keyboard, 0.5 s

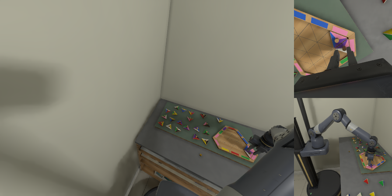R 699 708 273, 0 100 0, 65 0 -76, 24. Base. Camera 768, 0 66 75, 100 0 0

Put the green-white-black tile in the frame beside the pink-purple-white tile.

> a64 r10 w72 i2 q8 l2
